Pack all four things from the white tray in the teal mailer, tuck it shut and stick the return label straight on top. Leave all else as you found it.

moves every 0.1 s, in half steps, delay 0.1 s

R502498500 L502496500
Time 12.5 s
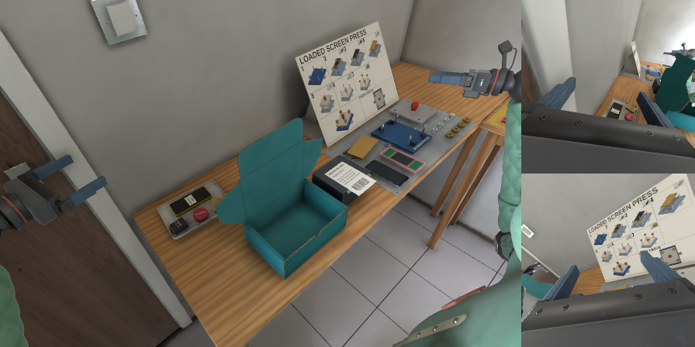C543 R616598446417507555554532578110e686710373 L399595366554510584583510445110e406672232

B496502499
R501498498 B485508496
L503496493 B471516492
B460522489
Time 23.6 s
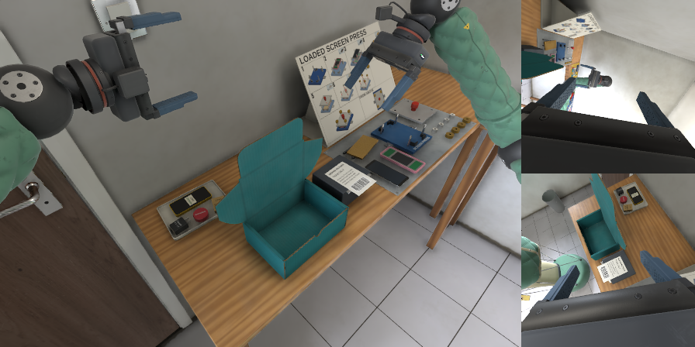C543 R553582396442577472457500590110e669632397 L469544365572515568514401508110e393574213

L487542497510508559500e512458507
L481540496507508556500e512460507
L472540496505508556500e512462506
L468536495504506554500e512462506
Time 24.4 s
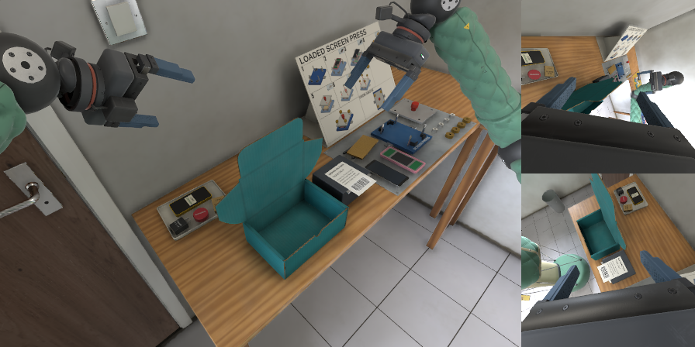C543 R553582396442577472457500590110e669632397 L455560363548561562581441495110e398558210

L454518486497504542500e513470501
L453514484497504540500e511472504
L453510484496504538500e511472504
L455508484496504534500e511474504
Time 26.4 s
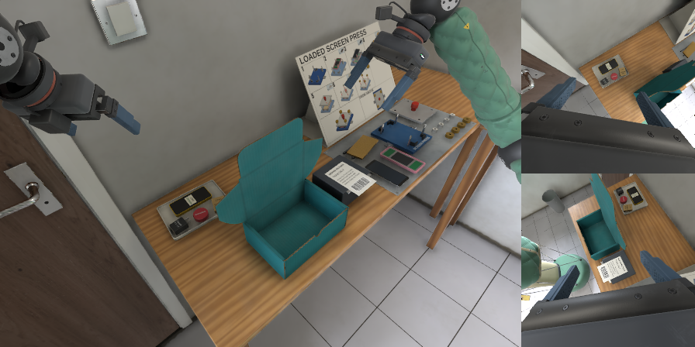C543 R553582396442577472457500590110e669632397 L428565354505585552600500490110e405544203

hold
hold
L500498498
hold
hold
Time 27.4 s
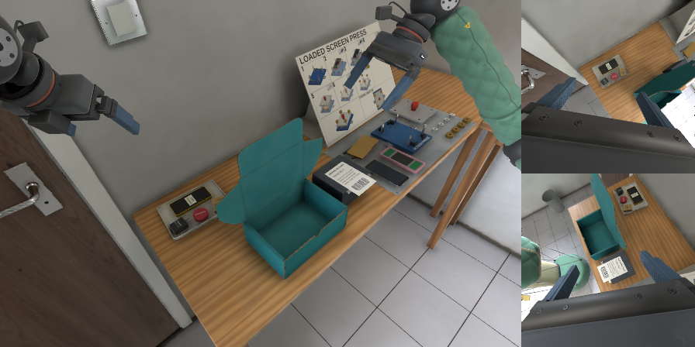C543 R553583395442577472457500590110e674627396 L428565354505585552600500490110e404544203

Re543450492
Re535454492
Re535454490
Re532450488
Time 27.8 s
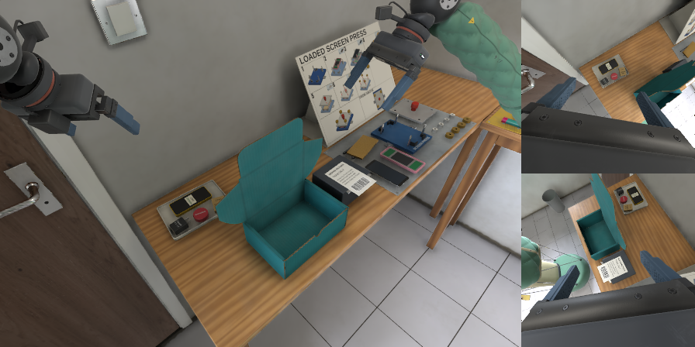C543 R553583396442577472457500590110e684616394 L428565354505585552600500490110e404544203

Re530452489 Le499498513
Re528454489
Re522460491 Le503504514
Re520454489 L502492500e503494514
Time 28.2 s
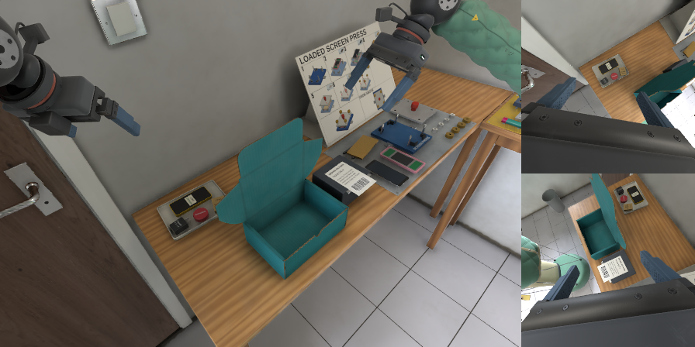C543 R553582396442577472457500590110e691606391 L428564354505585552600500490110e404544203

Re518458490 Le499502513
Re514460491
Re512462491
Re514458489
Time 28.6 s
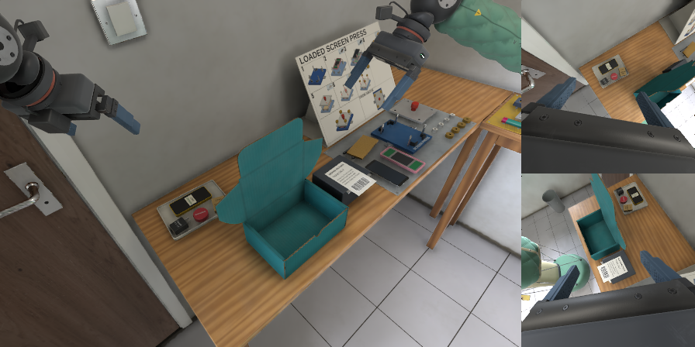C543 R554583395442577472457500590110e696597388 L428565354505585552600500490110e404544203

Re512458489
Re510460489
Re508462490
Re506462490
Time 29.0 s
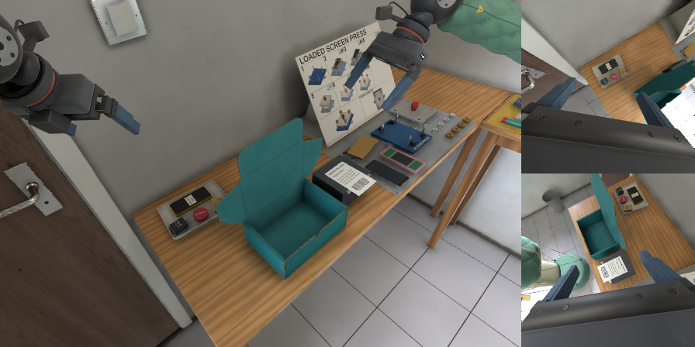C543 R554582395442577472457500590110e699587385 L428564354505585552600500490110e404544203

Re507460488
Re506460488
Re502460489
Re502460489
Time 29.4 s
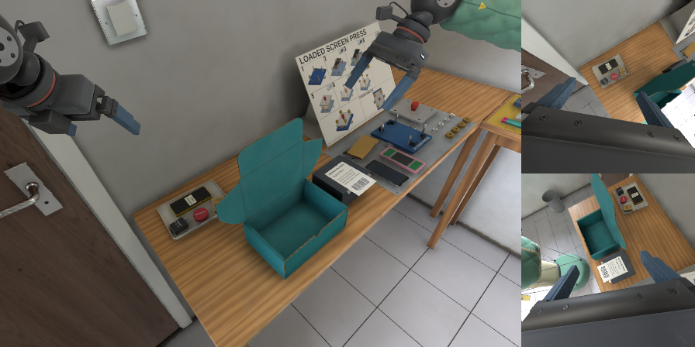C543 R554582396442577472457500590110e702579381 L428564354505585552600500490110e404544203

Re500462490
Re500464490
hold
hold
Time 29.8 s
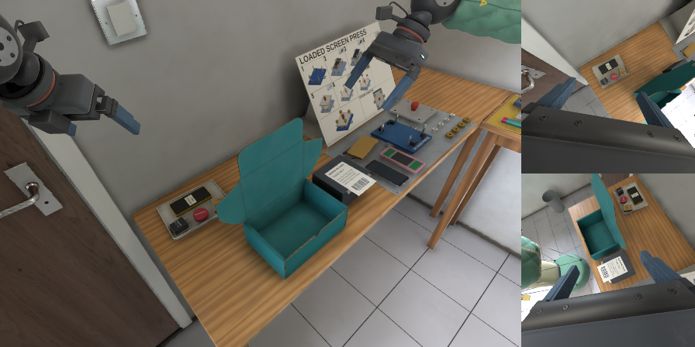C543 R554582395442577472457500590110e703572379 L428564354505585552600500490110e404544203

hold
hold
L502518501500506500496
L503542505499512502487
L505570513495520503500e488520529
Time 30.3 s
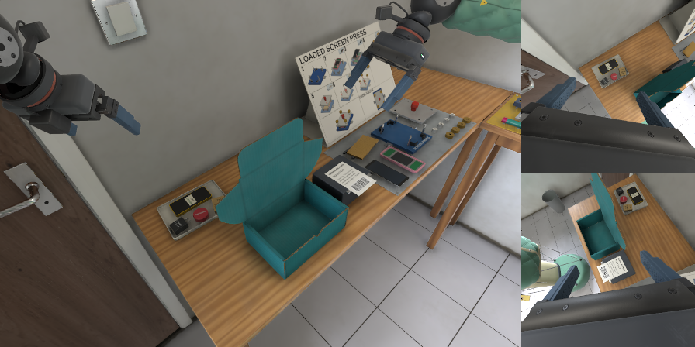C543 R554582395442577472457500590110e703572379 L428569355507585552599501486097e403546204

L506590517493526504491e486524538
L507606521493530504500e483532543
L507610521493530504490e484536545
L508608519493530504500e485536551
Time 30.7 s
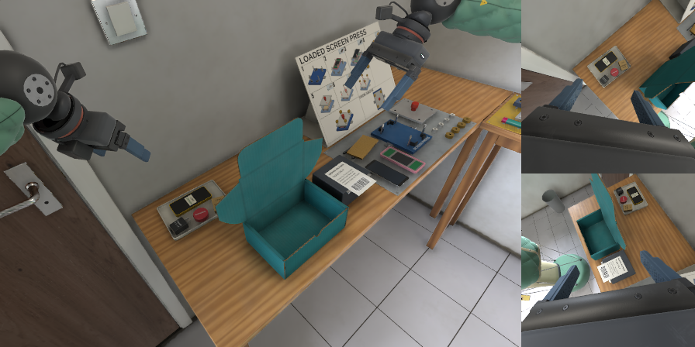C543 R554583396442577472457500590110e703572379 L430590360514588545594502466078e400552210

R501496498 L508608519493530504491e487532552
L506610519493532504500e488534556
L507610521493532504491e489536560
L507608521495530503500e492536561
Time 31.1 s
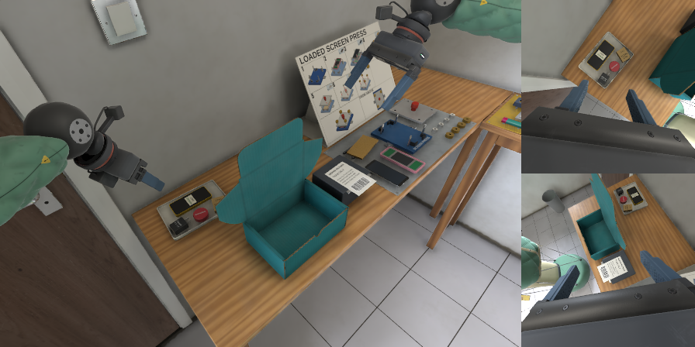C543 R554582396442577472457500590110e703572379 L431611363520591537586502448060e398559219

L506606519495530503491e492538563
L506604517493530504500e495538565
L504600518493528504496e497536566
L505580513495522503500e499530558
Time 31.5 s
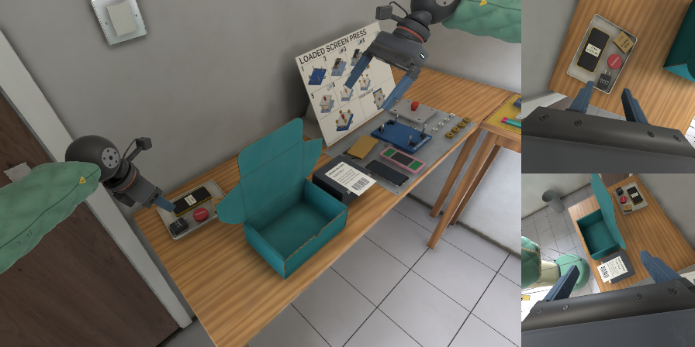C543 R554582396442577472457500590110e704572379 L432636369525593526570501429047e397566231

L502554508497516503500e500524543
L503526503e501514531
hold
hold
